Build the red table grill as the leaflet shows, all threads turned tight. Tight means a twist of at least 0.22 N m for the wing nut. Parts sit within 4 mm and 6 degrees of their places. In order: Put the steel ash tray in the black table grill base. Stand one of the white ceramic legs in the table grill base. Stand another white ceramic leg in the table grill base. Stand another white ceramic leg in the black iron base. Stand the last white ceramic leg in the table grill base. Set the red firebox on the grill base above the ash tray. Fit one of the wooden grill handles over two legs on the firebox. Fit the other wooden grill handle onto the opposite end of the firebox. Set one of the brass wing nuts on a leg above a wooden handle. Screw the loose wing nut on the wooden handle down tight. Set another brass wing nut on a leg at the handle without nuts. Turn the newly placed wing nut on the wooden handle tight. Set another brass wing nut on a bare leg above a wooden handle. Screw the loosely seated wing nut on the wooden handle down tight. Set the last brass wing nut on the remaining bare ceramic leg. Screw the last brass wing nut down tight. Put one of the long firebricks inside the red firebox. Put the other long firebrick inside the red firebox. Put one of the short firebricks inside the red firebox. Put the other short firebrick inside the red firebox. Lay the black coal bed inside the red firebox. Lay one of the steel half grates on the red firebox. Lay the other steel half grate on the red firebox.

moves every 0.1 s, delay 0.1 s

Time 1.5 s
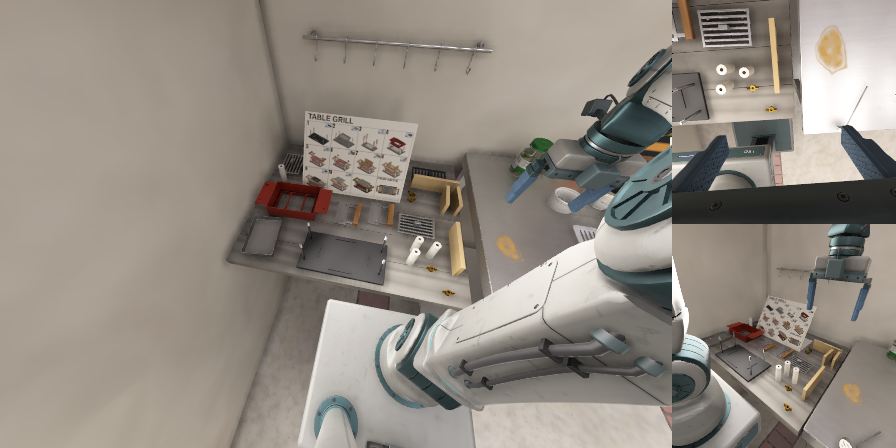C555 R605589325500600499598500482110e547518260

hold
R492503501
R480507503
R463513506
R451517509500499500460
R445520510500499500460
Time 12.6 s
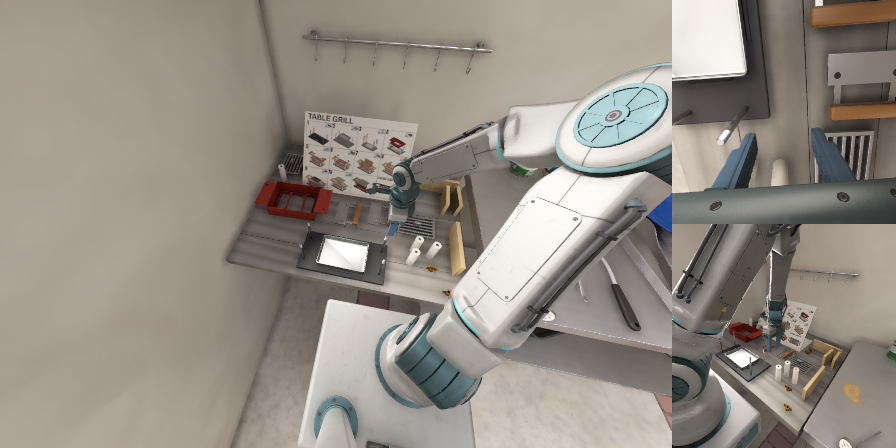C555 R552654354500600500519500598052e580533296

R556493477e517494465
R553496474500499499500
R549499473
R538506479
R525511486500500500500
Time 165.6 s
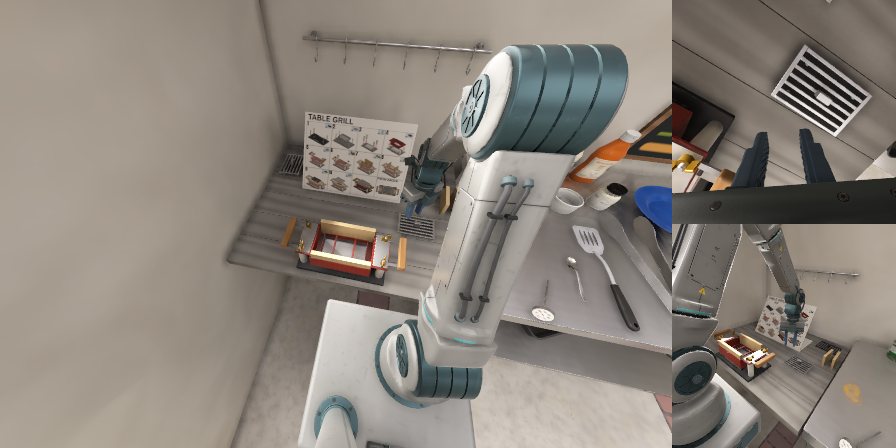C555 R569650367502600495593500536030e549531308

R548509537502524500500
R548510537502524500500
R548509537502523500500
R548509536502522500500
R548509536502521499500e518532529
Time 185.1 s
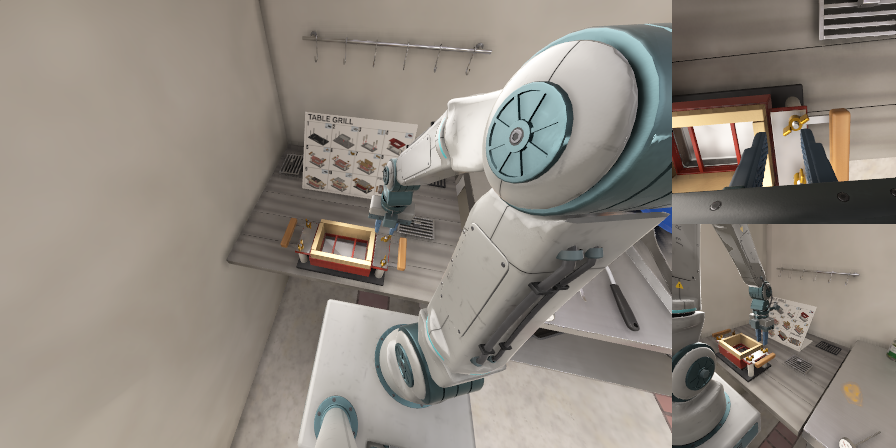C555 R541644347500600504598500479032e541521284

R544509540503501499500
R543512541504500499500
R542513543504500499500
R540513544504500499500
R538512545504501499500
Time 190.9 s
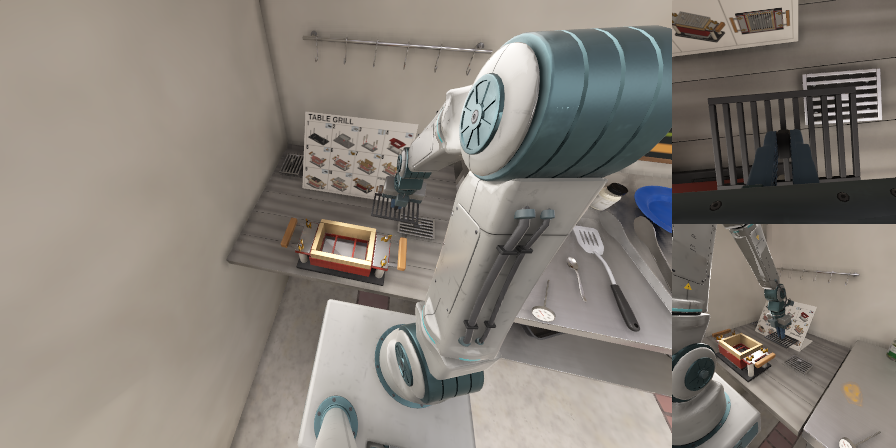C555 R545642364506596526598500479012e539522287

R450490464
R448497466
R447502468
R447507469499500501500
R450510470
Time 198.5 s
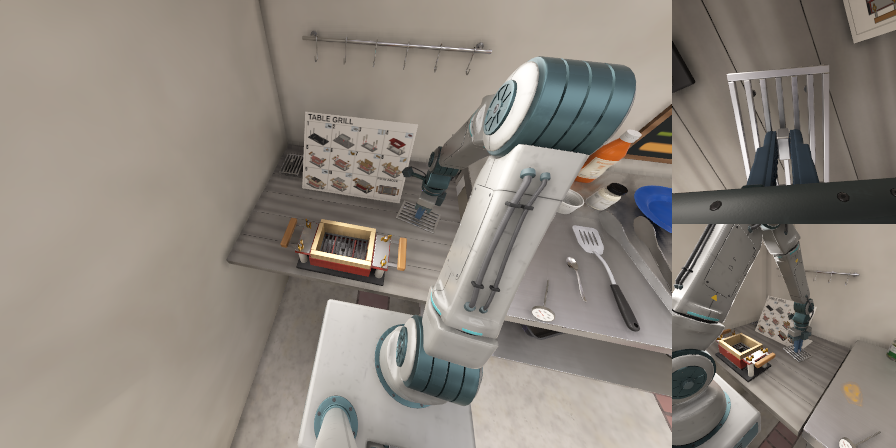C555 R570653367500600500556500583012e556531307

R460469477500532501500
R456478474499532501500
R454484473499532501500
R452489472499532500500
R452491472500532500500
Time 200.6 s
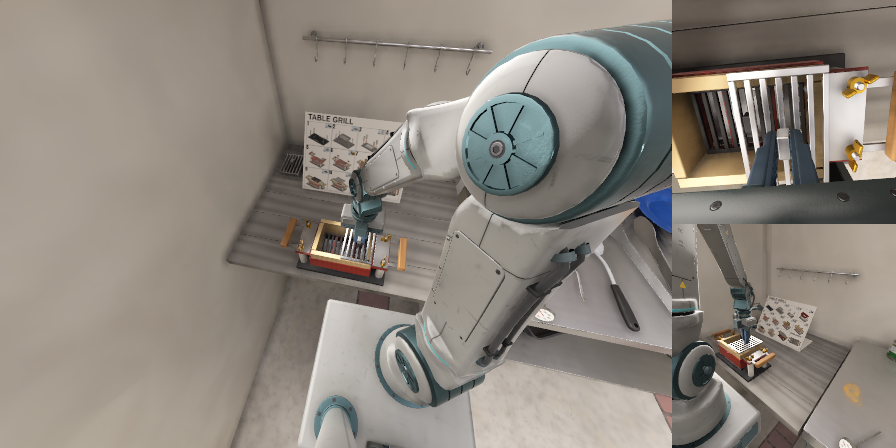C555 R519646337500600500598500480012e536521282

R500506500
hold
hold
hold
hold
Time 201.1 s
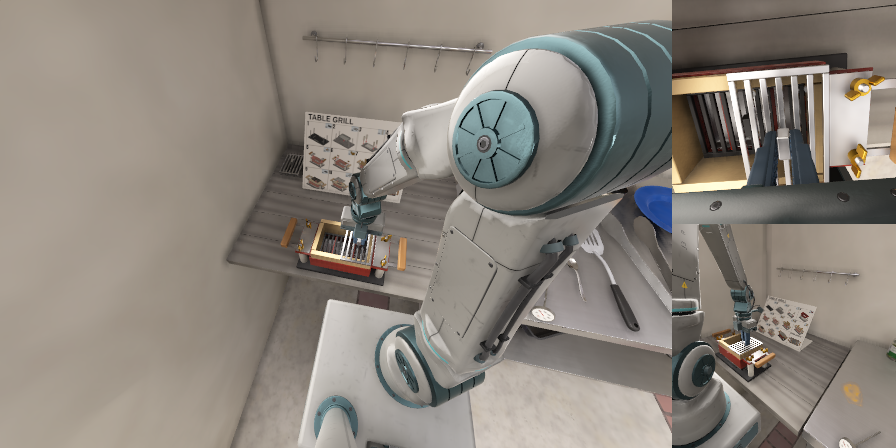C555 R519648337500600500598500480012e535521283

R500500500500500500511
hold
hold
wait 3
R500489501
R498478505501500500509
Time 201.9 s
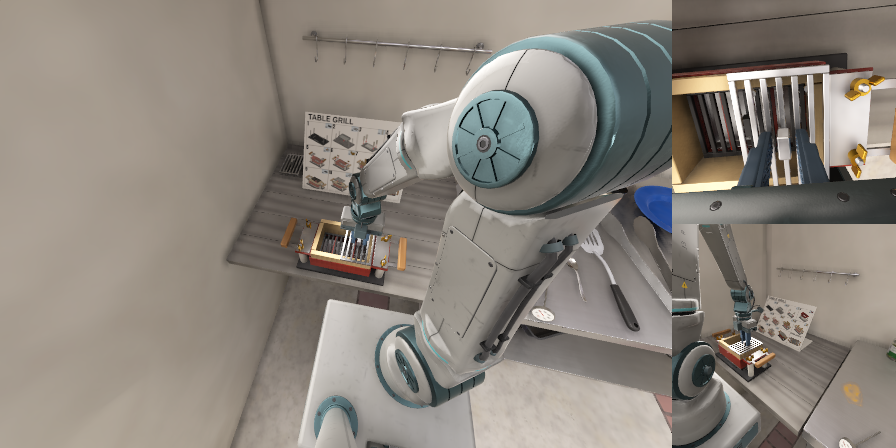C555 R519647337500600500598500480023e536521282

R489475519502499499500
R479481535503499499500
R472490548504499499500
R471494550506499499500
R472497548506499499500
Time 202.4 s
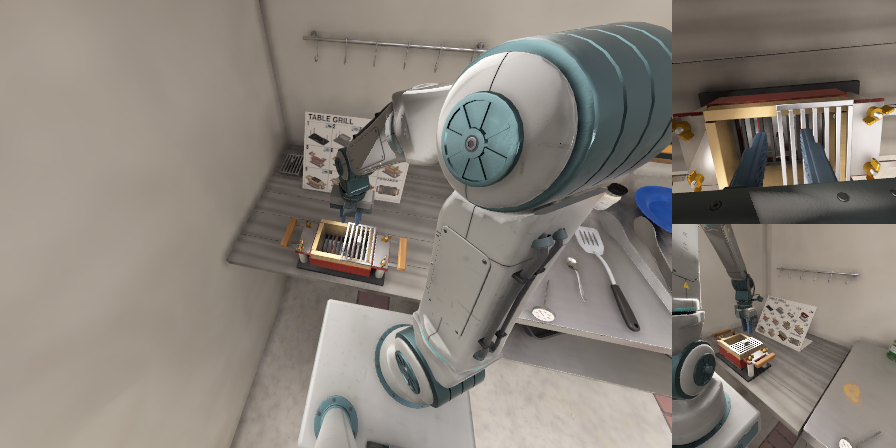C555 R509639354502600506598499481032e532523288

R472498546506499499500
R477500538e482512522
R485500527503500500500
R493500514
hold
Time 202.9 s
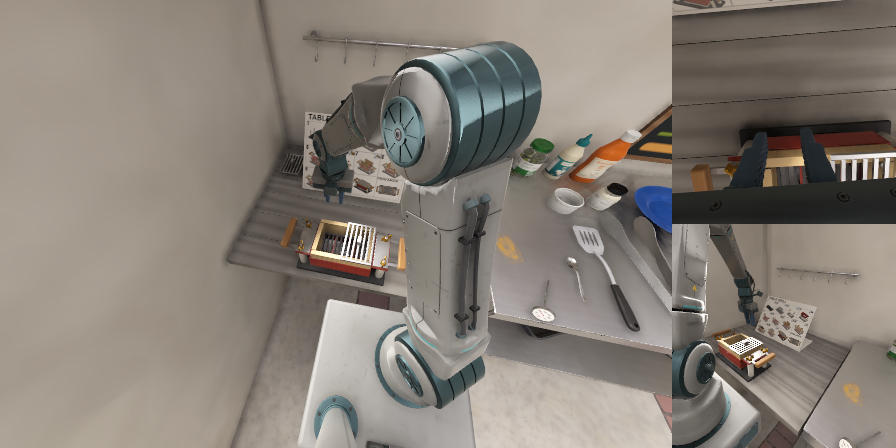C555 R499638370503599512598499481032e525528297

hold
hold
R500499500
B493500500
B481500500
B467500500
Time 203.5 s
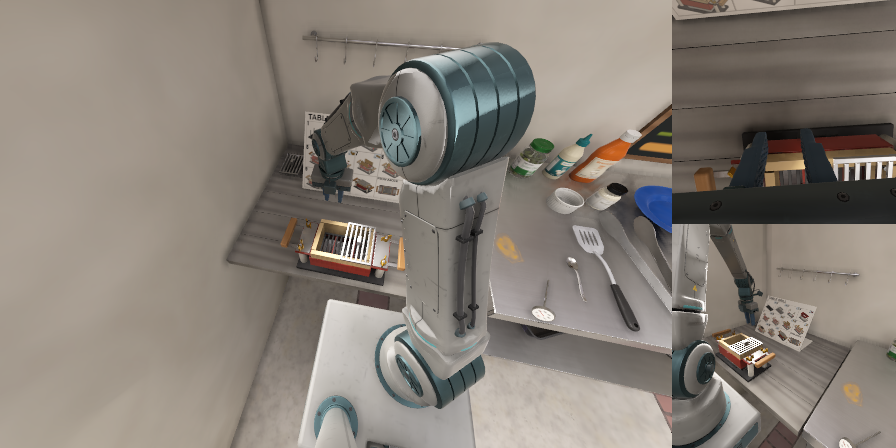C555 R499638370503599512598500481032e525528295

B454500501
B444500501
B436500501
B432500501
B431500501
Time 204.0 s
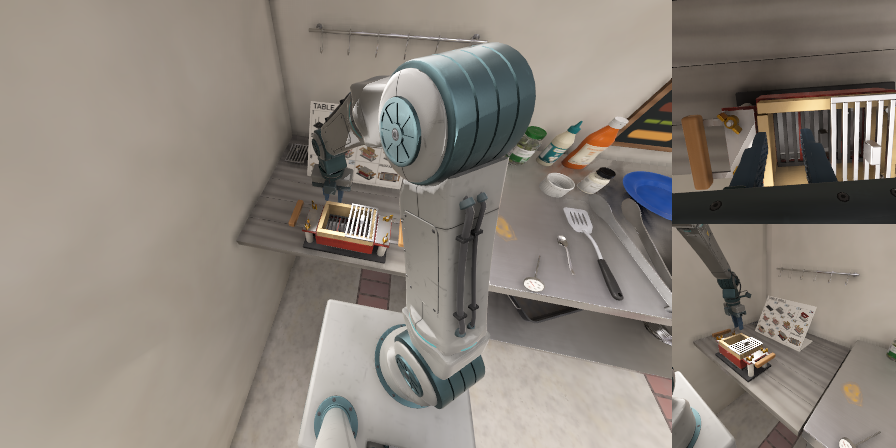C555 R499638370503599512598500481032e524528294

B434500501
B440500500
B448500500
B459500500
B472500500
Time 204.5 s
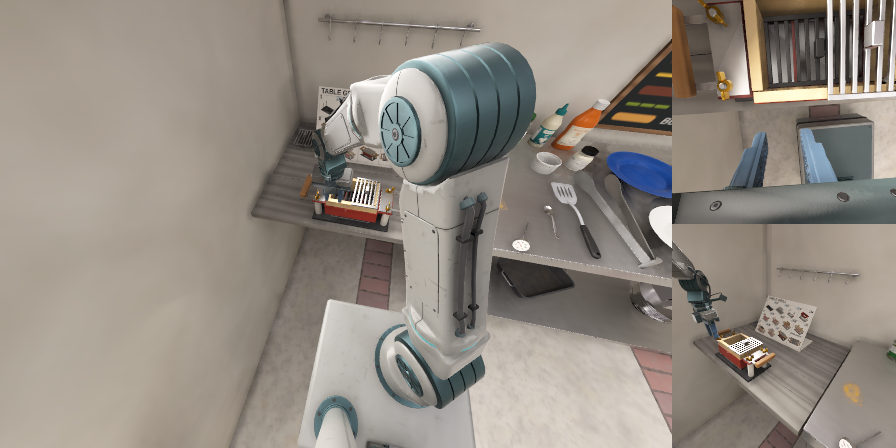C555 R499638370503599513598500481032e525528296

B487500500
B501500506
B514500519
R500501501 B525501537
R499501500 B535502554
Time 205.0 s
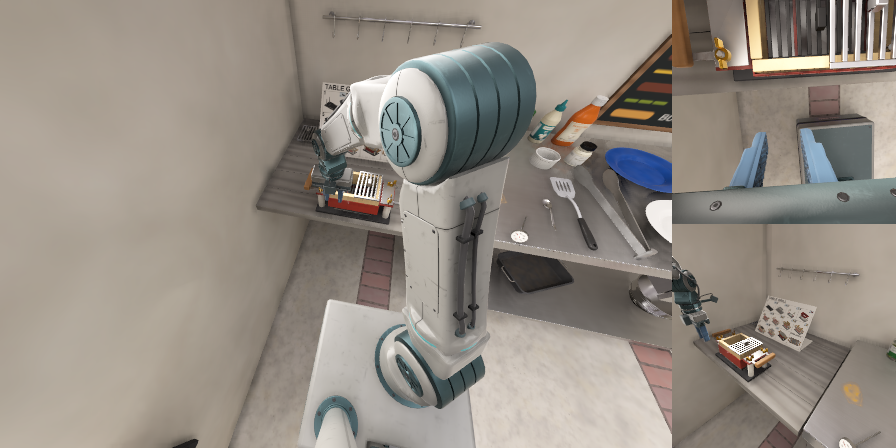C555 R499638370503599513598500481032e524528299

R498501500 B542503566
B547503572
R499500500 B549503575
B549503574
B545503570
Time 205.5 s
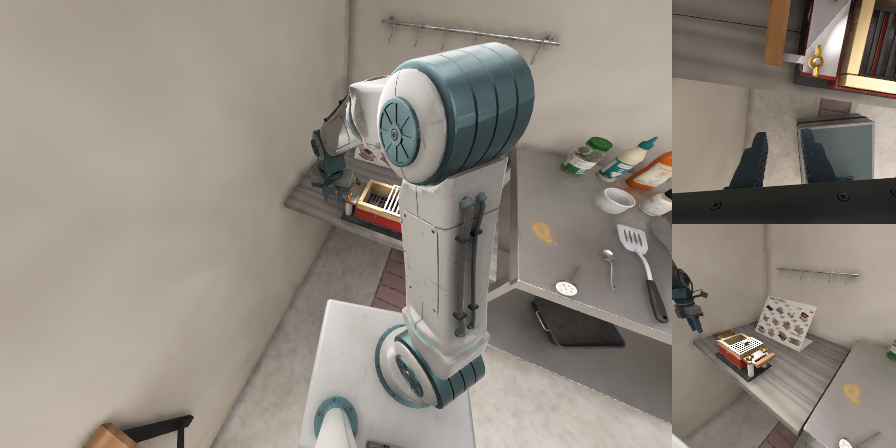C555 R498638370503599512598500481032e524528299

B539502560
B530502546
R501499499 B520501529
R502499500 B509501512
B507500493
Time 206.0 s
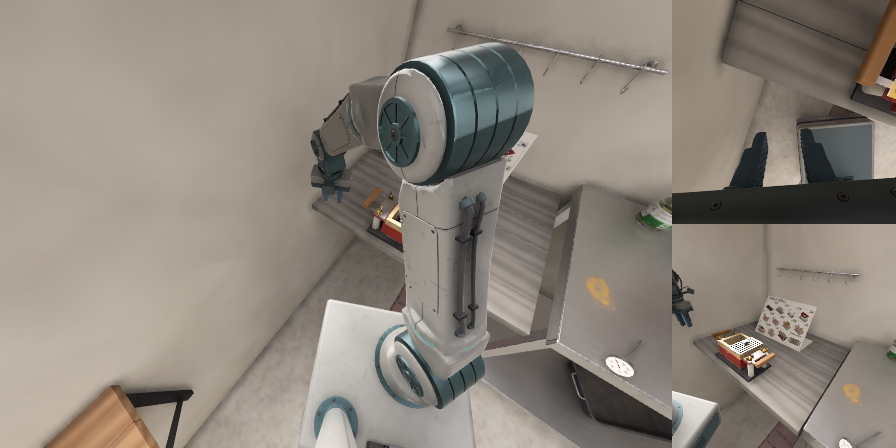C555 R498638370503599512598499481032e525528297

B513500476
R501500501 B525500459
R502502503 B535499443
B543498430
R502500501 B547497421
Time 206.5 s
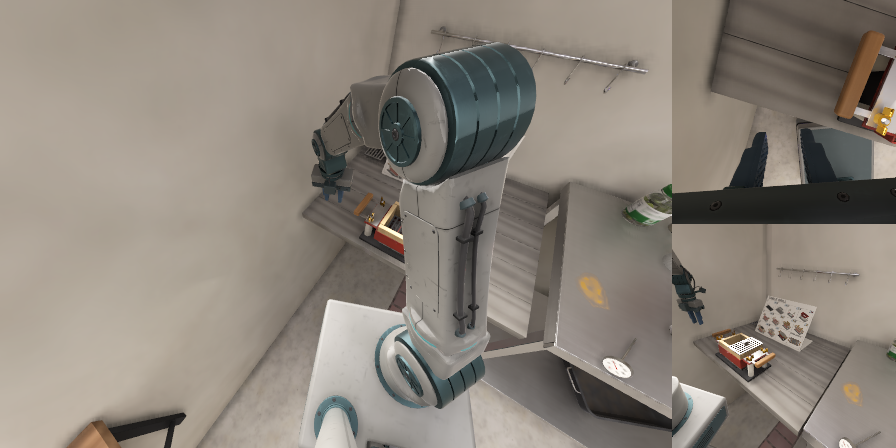C555 R499638370503599513598499481032e527528300

B549496419
B548496421
B544497428
B538498440
B529498453
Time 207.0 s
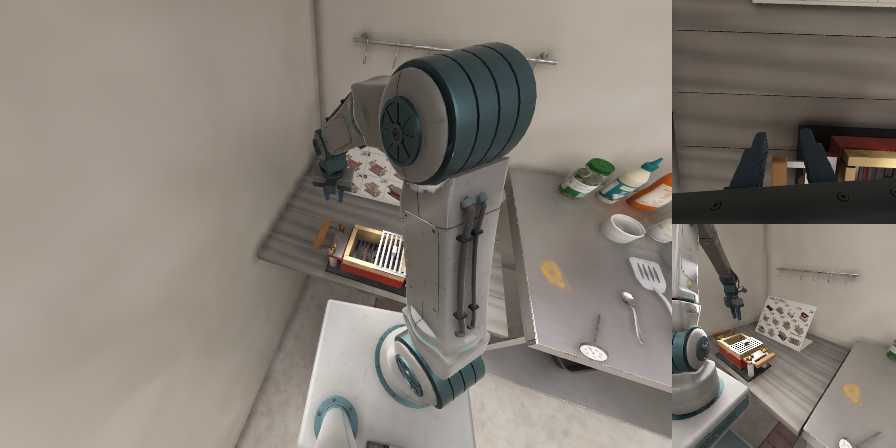C555 R499638370503599512598500481032e526528299

B520499468
R499500498 B509499485
R498499498
hold
hold
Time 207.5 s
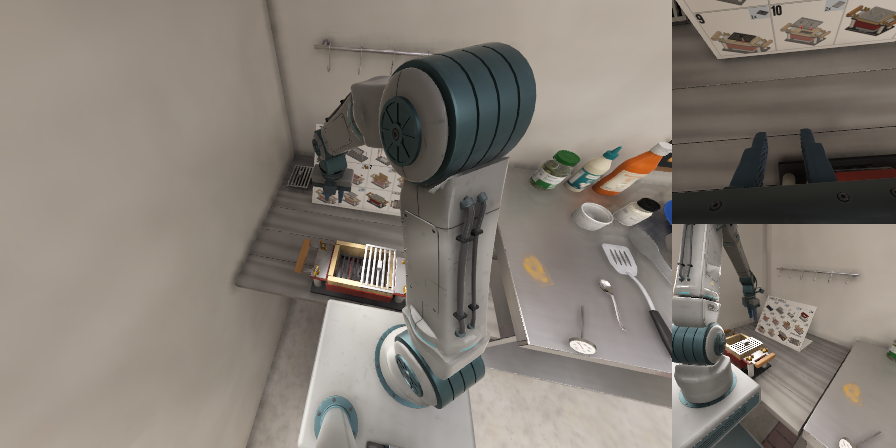C555 R499638370503599512598500481032e525528298

hold
hold
R500500499
hold
hold
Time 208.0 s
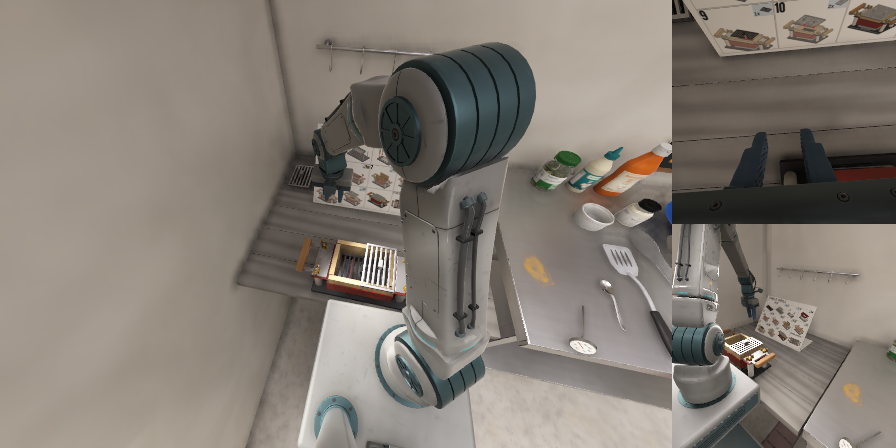C555 R499638370503599512598500481032e525528297

hold
R490503506501500500500 B500500500
R479506512
R465511520503500499500
R458514525504500499500
R453516528505499499500
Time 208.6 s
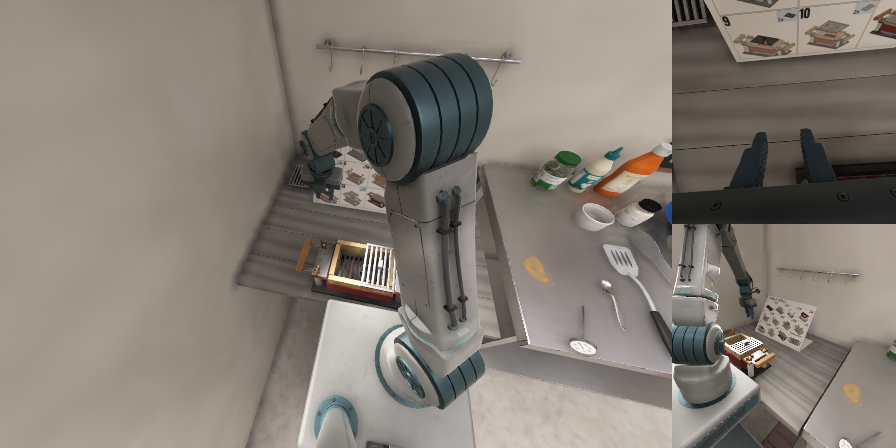C555 R487642377504599516598499481032e517533304

R454517530504499500500
R459517534505499500500
R465517540505500500500
R472518546506500499500
R478519550506499499500
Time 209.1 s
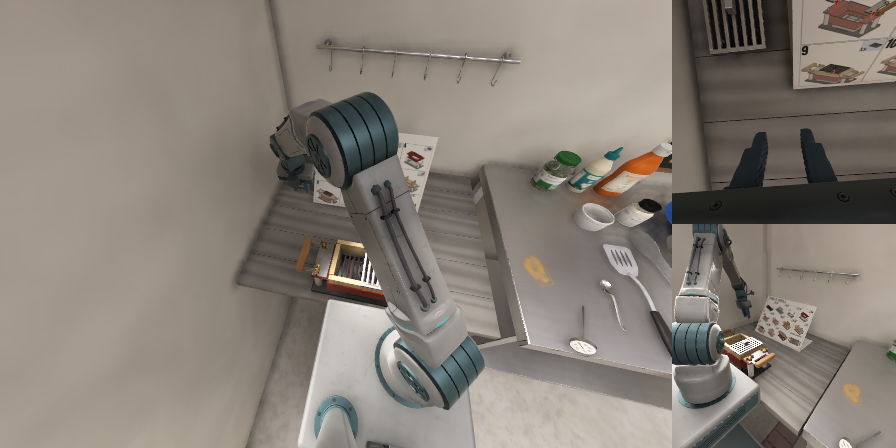C555 R467650395505597523598499482032e503549316

R484518553506499499500
R490517555506500500500
R494517555505500500500
R497517556505499500500
R501516556505499500500
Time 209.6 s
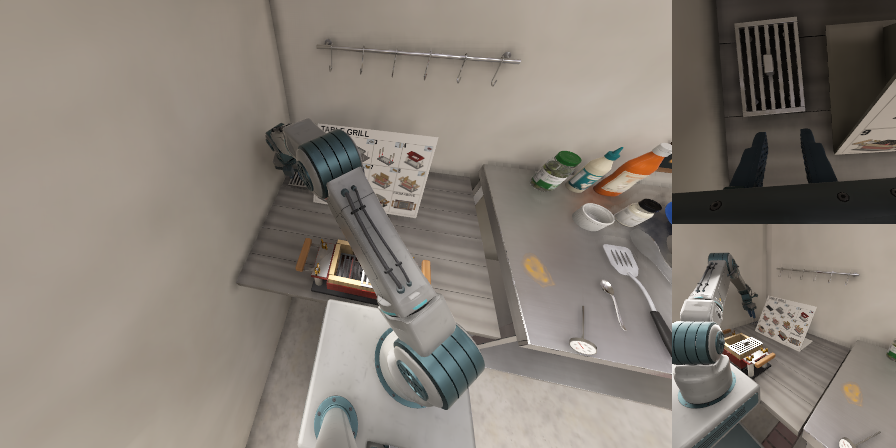C555 R461659421506595532599499483032e497572331

R502515554505500500500
R503512544504500500500
R503509531
R503503516
R502501506501500500500
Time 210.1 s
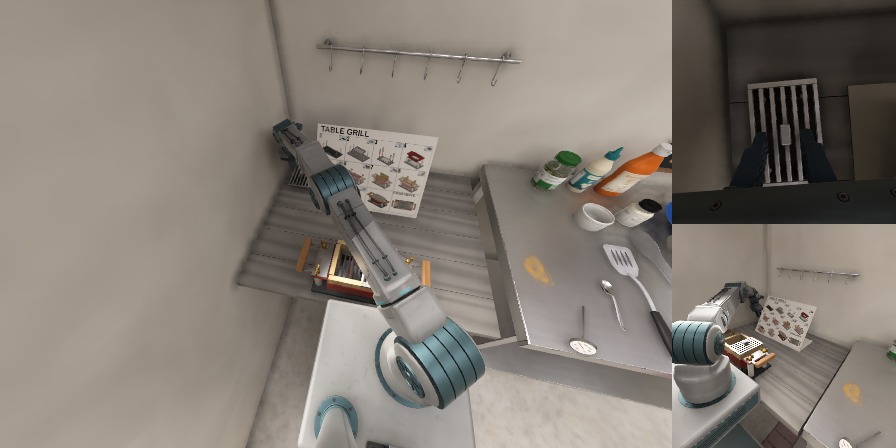C555 R462665440506593536599500483032e499599341

hold
R500500500
hold
R501506500
R501517499
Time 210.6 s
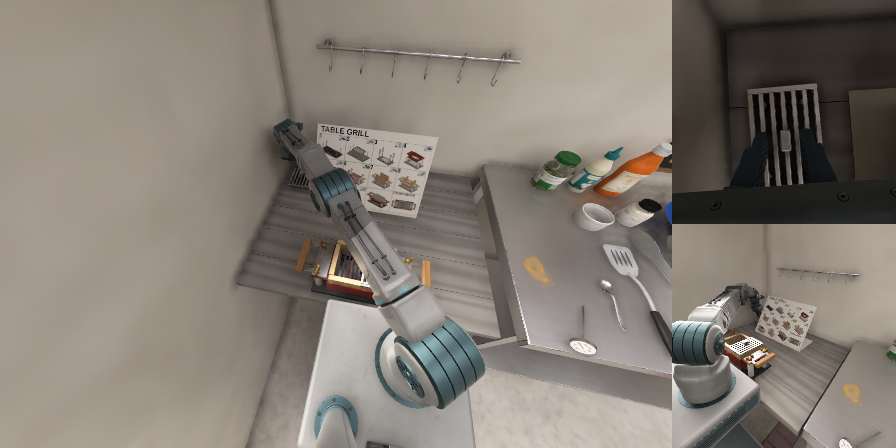C555 R462665440506593537599500484032e499600341

R500525499
R500524500
R500516500
hold
R500502500
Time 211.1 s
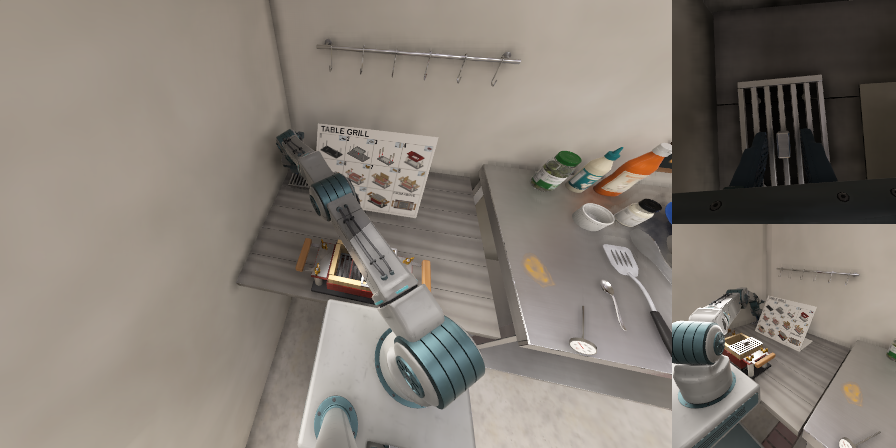C555 R462675440506593537599500484032e498604342

hold
R500500500500500500468
hold
hold
hold
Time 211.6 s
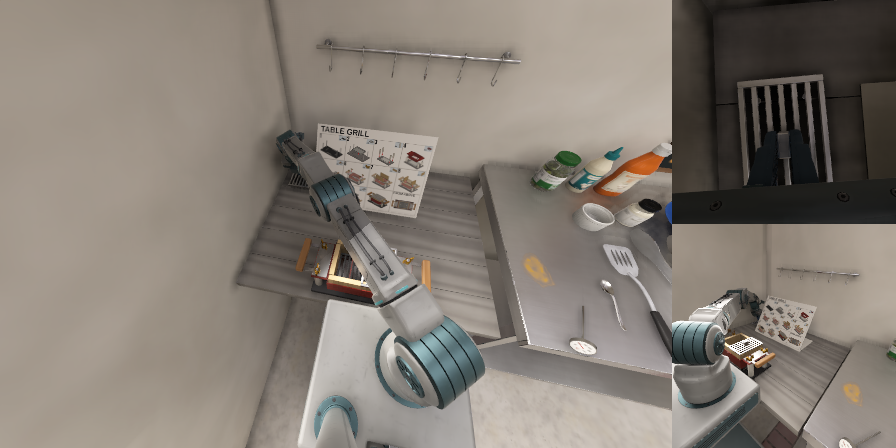C555 R462675440506593537599500484012e498604342

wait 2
R500488495
R498477489500499500500
R496465478501492500500
R495464468500485500500
R495463460500477500500
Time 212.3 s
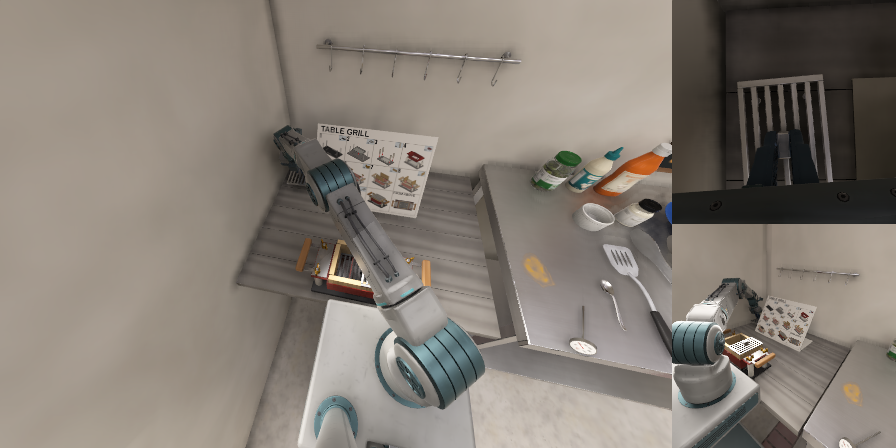C555 R461664433502593538600500494012e498583336

R495463455500472500500
R497465453500468500500
R499467452500466500500
R502472452500465500500
R504476452500465500500
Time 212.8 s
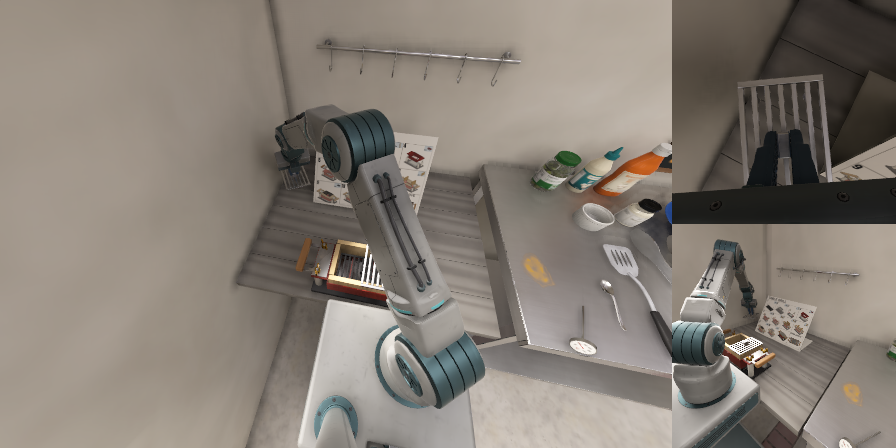C555 R459648410482592534589500546012e513552325

R507479453499466499500
R509482453499466499500
R512485454500466500500
R515488454500465500500
R518489455499466500500
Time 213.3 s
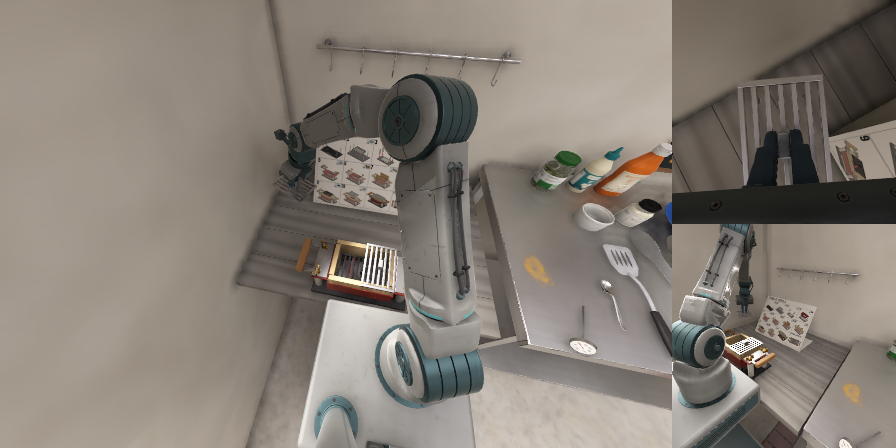C555 R464640387467593519548499588012e534540319

R519490455499466500500
R521491456499466500500
R522492456500465500500
R524492457499465500500
R525491457499465501500
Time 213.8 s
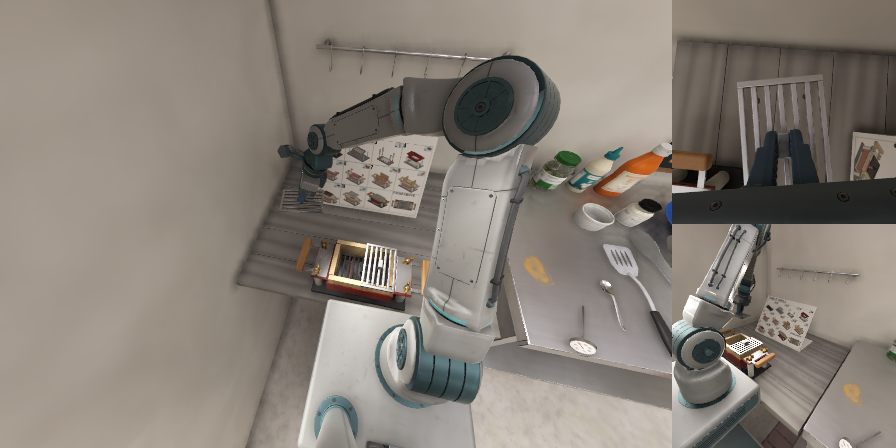C555 R475636364463593497490499599012e552536315

R527489457499466501500
R529489458500466500500
R531490458500466500500
R532491458499465500500
R535493458499465500500e527500488
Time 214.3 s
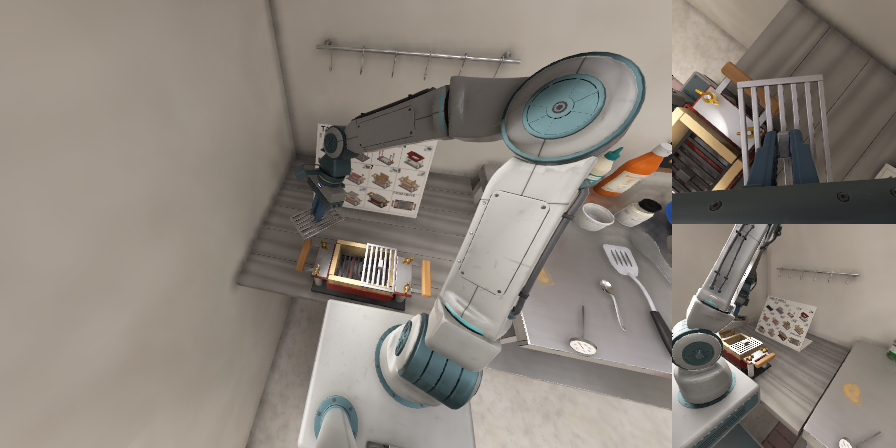C555 R489631343471593477436499577012e565534308

R538497458499465500500e527501487
R539509461499466500500
R537523465499467500500
R529529472499472500500
R520524477499479500500
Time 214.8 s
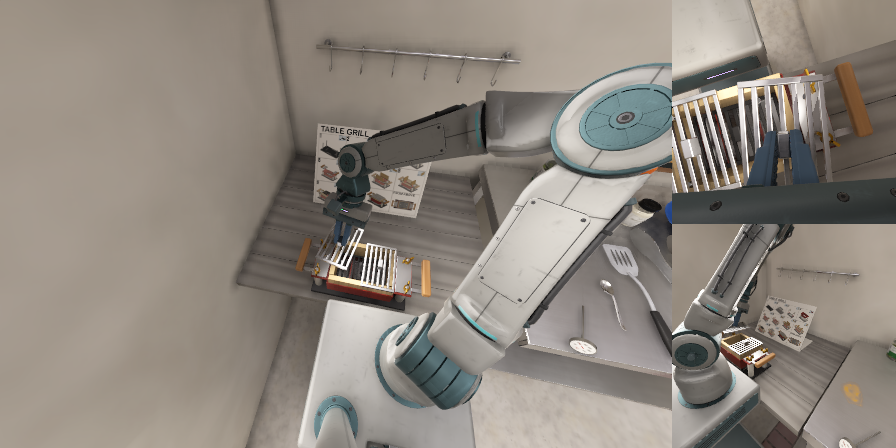C555 R507638325489593465405500530012e576536306

R511514485500488500500
R504505493
hold
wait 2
R500500500
R500504500
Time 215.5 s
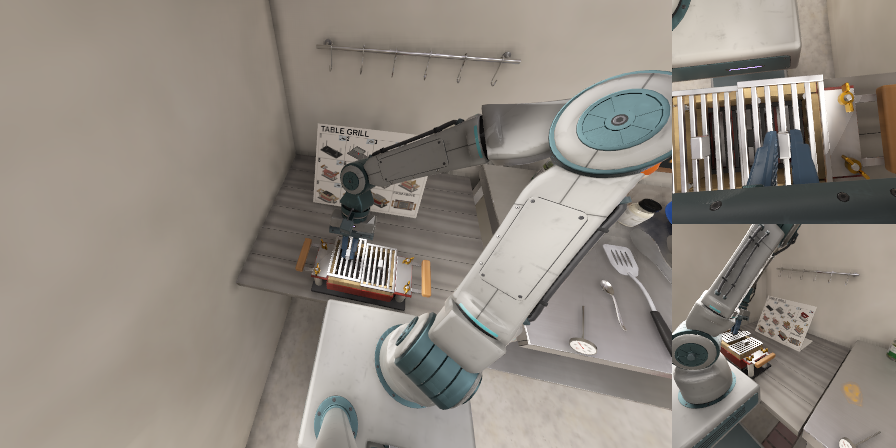C555 R509642321493593464402500520012e577537307

R501507499
R501509499501500499500
R501508499
R500507500
R500505500
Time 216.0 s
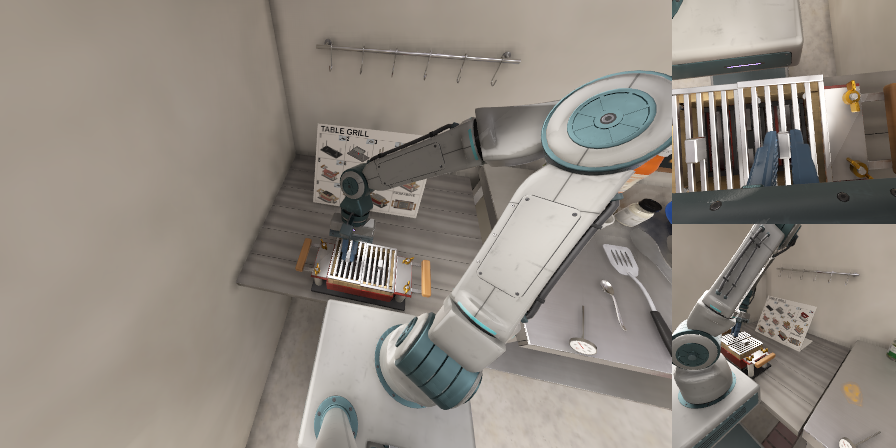C555 R510646321493593465402501520012e576538309

R500503500
hold
hold
hold
R500500500500500501511
hold
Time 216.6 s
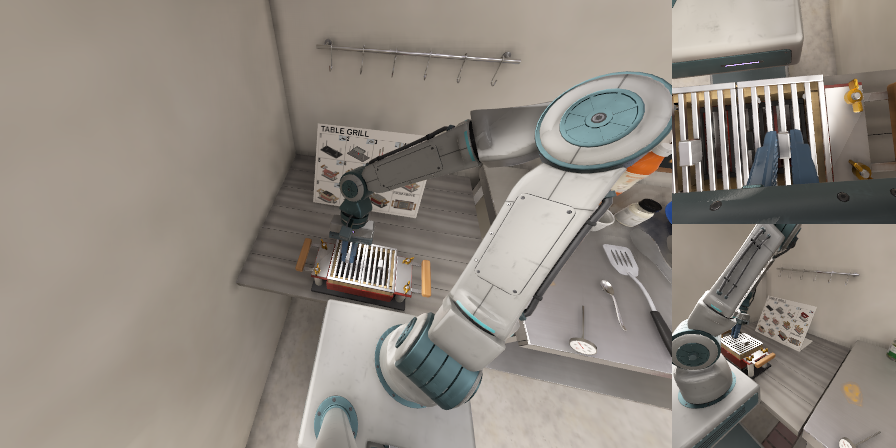C555 R510647321493593464402501520012e576539310

hold
hold
hold
hold
hold
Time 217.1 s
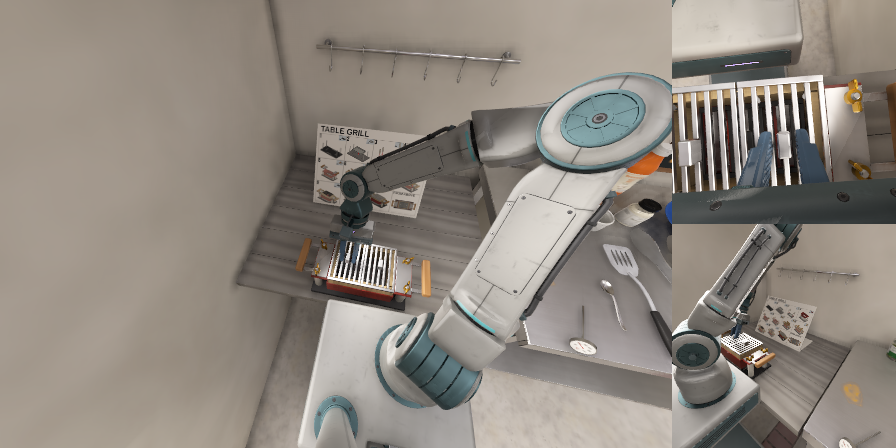C555 R510647321493593464402500520023e576539310

hold
R500488500
R500475500500500500527
R502459498
R504451494
R507448487
R509452482
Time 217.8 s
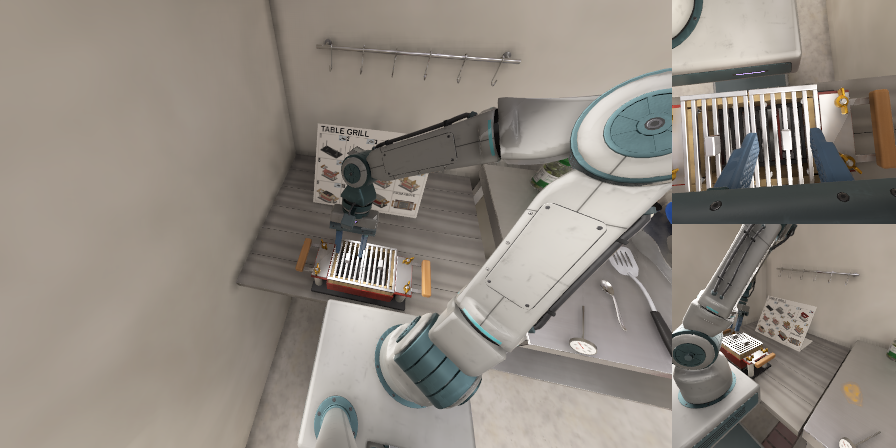C555 R510631319493593465402500520050e579532295

R510464480
R509477483
R506490489
hold
R500500499
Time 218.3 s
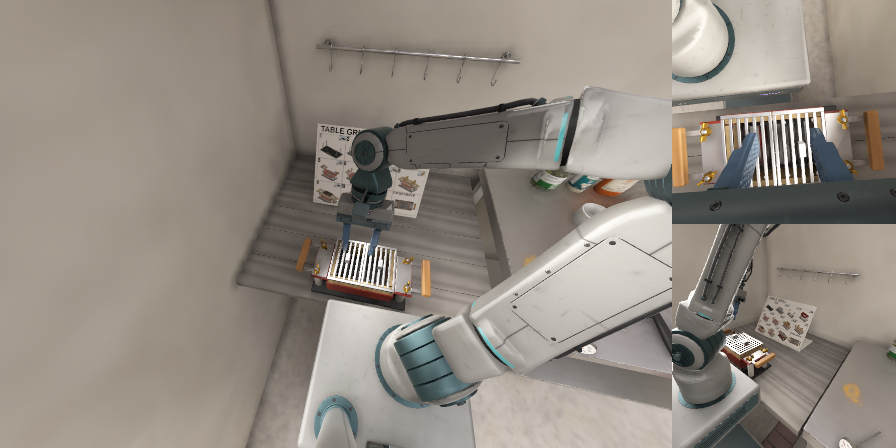C555 R514617312493593465402500520050e584530284

hold
hold
hold
hold
hold
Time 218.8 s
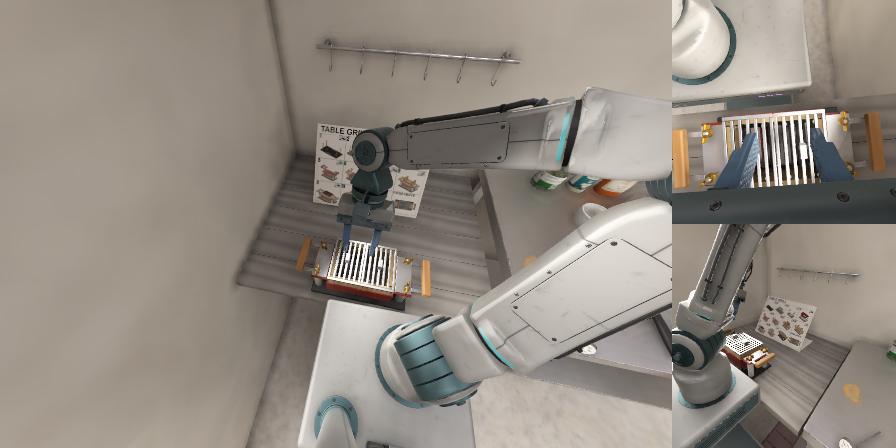C555 R514617312493593464402500520050e584530284

hold
hold
hold
hold
hold
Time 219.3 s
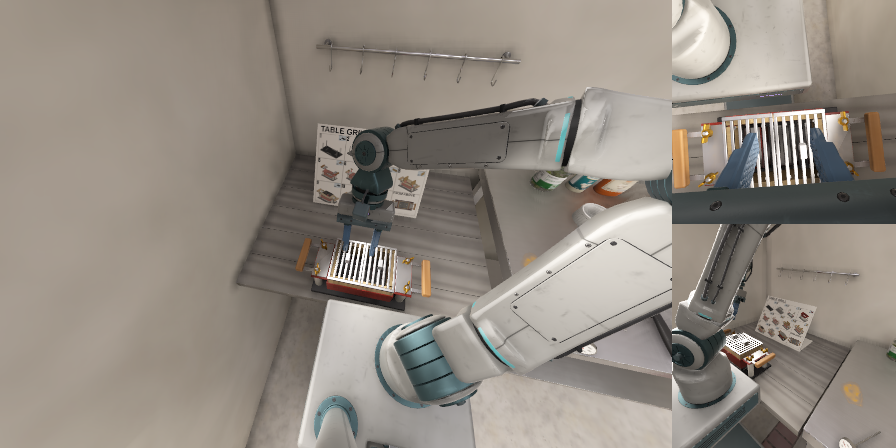C555 R514617312493593464402500520050e584530284

done
